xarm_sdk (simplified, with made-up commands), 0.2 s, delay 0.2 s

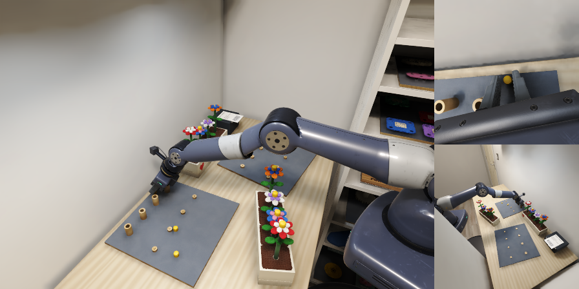R 777 333 35, 48 30 -83, 53 -85 0, 23. Base. Camera 86 654 733, 60 -56 -57, -68 -73 -1
arm.set_servo_cartesian([777.3, 333.4, 35.1, 179.9, -34.4, 31.8])
arm.set_gripper_position(176)
base.move(0.0, 0.0, 0.0)

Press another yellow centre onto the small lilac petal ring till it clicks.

arm.set_servo_cartesian([777.6, 333.9, 27.0, 179.9, -34.4, 31.8])
arm.set_gripper_position(142)
